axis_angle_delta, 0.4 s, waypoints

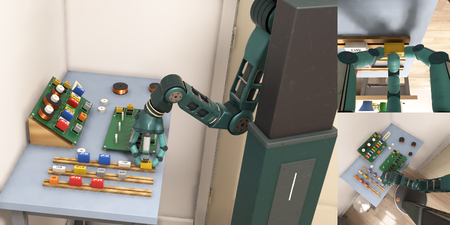R 42 374 36, -34 15 -93, -78 -59 19, 25, tips 0 -24 151, 22 13 151, 11 -6 132. Base. Camera -1089 795 949, 79 -33 -52, -35 -93 7

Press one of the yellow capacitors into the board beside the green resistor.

position: 0.0 0.0 0.8; gripper: 0.7; thumb: 0.0 2.5 -1.3; index: -3.2 -1.8 -1.9; middle: -0.7 0.4 0.7
